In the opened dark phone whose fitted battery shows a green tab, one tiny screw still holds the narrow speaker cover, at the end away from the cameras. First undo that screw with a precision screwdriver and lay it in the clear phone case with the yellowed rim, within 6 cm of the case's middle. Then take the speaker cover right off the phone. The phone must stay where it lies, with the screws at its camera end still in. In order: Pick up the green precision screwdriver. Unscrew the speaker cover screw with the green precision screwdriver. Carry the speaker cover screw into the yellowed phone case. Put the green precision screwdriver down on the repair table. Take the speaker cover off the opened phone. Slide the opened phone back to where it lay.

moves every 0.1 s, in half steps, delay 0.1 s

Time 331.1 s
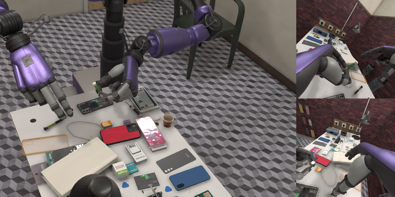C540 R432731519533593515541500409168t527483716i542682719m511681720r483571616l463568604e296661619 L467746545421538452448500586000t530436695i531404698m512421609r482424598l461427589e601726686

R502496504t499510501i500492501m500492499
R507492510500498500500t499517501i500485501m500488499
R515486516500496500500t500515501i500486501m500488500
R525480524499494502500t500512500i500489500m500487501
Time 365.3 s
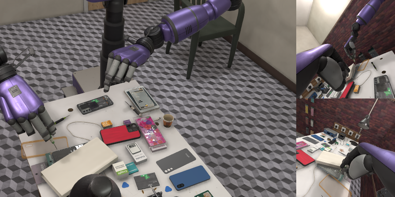C540 R425748488533594501552483417000t526570717i541591718m511596719r482576598l461573589e304665610 L477742553464576445541565563000t537424641i531419717m511424630r483430616l462432605e616674676

R499494502498502499500
hold
Rt498507498i500499500m499494497
Rt498508498m499493497
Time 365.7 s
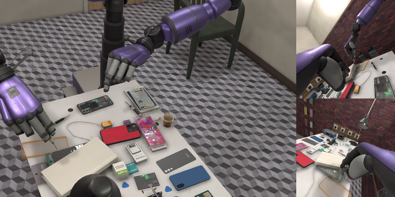C540 R425747487534594501551482416000t526570717i541591718m511596719r482576598l461573589e305665610 L477741552464576446542565563000t537424641i531419717m511424630r483430616l462432605e616674676

Rt498507498
Rm500494497
hold
hold
hold
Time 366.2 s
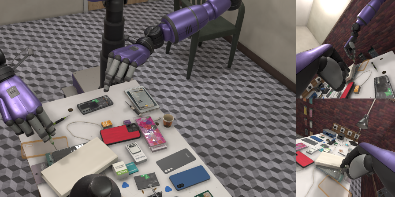C540 R424747487534594501551482416000t526570717i541591718m511596719r482576598l461573589e305665610 L477741553464576446542565563000t537424641i531419717m511424630r483430616l462432605e616674676

R490500510502506494500
R481504518504512488500
R472510527506516482500t499508497i499498499m500493497
R467512530508520476500t499510497i499497499m500492497
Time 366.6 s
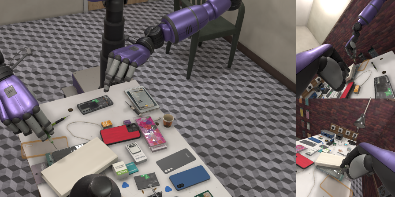C540 R422748490541591500543481412000t526570717i541591718m511596719r482576598l461573589e300666615 L476741553464576446542565563000t537424641i531419717m511424630r483430616l462432605e616674676

R465514534509522474500t499511496m500492496
R465516537509520474500
R468516536509520474500
R468516533511520476500t499511497
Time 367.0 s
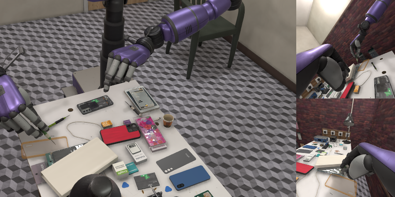C540 R415751497558581496523479405000t526570717i541591718m511596719r482576598l461573589e291667626 L477741553464576446542565563000t537424641i531419717m511424630r483430616l462432605e616674676

R469516534512520477500 L499498502
R469518534511520478500
R476516529508516483500
R485510524505512486500
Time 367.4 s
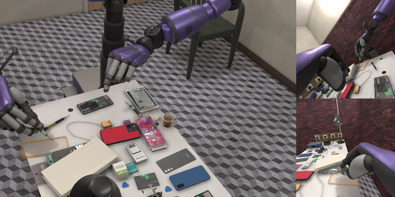C540 R410754502569572492507483402000t526570717i541591718m511597719r482576598l461573589e287667633 L477741553464576446542565563000t537424641i531419717m511424630r483430616l462432605e616674676

R491510518506508489500
R495512514505506494500t499509497m499492497
R497514510504504498500t499507498i499499499m499493497
R501512508503502500500
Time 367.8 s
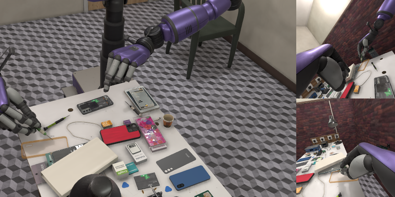C540 R407757505574566490499486401000t526570717i541591718m511596719r482576598l461573589e285667637 L477741553464576446542565563000t537424641i531419717m511424630r483430616l462432605e616674676

R502506507
R499500504500502500500m500494497
Re513514480
Re512514477
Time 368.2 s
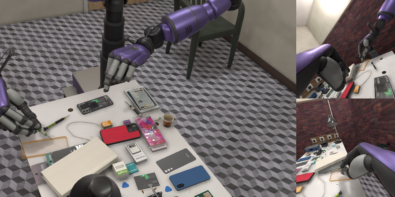C540 R407758506575565490499486401000t526570718i541592718m511597719r482576598l461573589e285667637 L476741553464576446542565563000t537424641i531419717m511424630r483430616l462432605e616674676

Re512514477
Re512514477
Re512516477
Re514516478
R500498503500500500500 L500498503
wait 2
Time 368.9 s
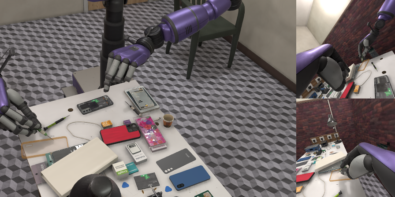C540 R408758506575566490499487401000t526570718i541592718m511597719r482576598l461573589e285667637 L477741553464576446542565563000t537424641i531419717m511424630r483430616l462432605e616674676

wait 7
Re512512477
hold
R499498502
hold
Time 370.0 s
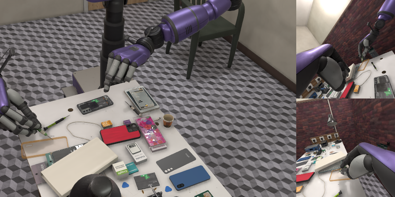C540 R407758506575566490499487401000t526570718i541592718m511597719r482576598l461573589e285668637 L477742553464576446542565563000t537424641i531419717m511424630r483430616l462432605e616674676

hold
hold
hold
hold
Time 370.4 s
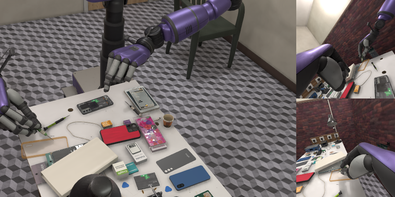C540 R408758506575566490499487401000t526570718i541592718m511597719r482576598l461573589e285667637 L477741553464576446542565563000t537424641i531419717m511424630r483430616l462432605e616674676

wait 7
Re507540490
hold
Re508546493
Re506550495
Re506552495
Re506554495
Re506554495
Re506554495
Re506554495
Re506554495
Re506554495
hold
hold
R505494506500498503500
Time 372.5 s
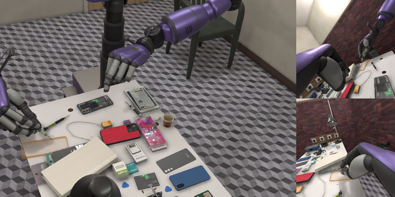C540 R408758506575566490499487401000t526570718i541592718m511597719r482576598l461573589e285667637 L477741553464576446542565563000t537424641i531419717m511424630r483430616l462432605e616674676

R508492506500498507500
R507488500500500510500t498507498i500498500
R510482497498502516500t498508497m500493497
R518478499498500523500t498510497i500497499m500492497
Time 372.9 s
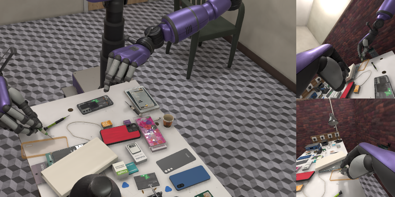C540 R409757506571570492501487401000t526570718i541592718m511597719r482576598l461573589e285668637 L477741553464576446542565563000t537424641i531419717m511424630r483430616l462432605e616674676

R523472500497500528500t499511496i499497498m500491496
R524472501500498527500
R518480503499498522500i499497499
R515486504499496514500
